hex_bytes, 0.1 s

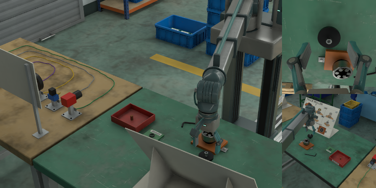R 188 1002 1237, 0 100 0, -85 0 53, 72. Base. Camera 1077, -2 53 85, 100 4 0

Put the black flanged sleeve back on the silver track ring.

80080086D800800800412800800800
